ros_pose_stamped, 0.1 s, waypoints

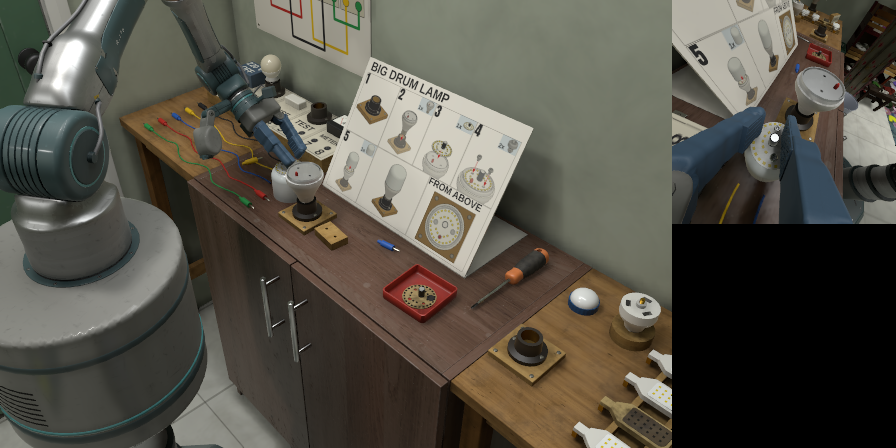R 547 -54 94, -18 -79 -58, -98 21 1, 25. Base. Camera -466 -731 863, 69 39 -62, 46 -88 -4
pose: {position: {x: 0.5467, y: -0.0544, z: 0.0940}, orientation: {x: 0.560, y: -0.692, z: 0.282, w: 0.358}}
gripper: {position: 0.0249}
base: {forward: 0.0000, left: 0.0000, turn_left: 0.000}

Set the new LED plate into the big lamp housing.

pose: {position: {x: 0.5473, y: -0.0551, z: 0.0909}, orientation: {x: 0.560, y: -0.694, z: 0.281, w: 0.355}}
base: {forward: 0.0001, left: 0.0000, turn_left: 0.000}
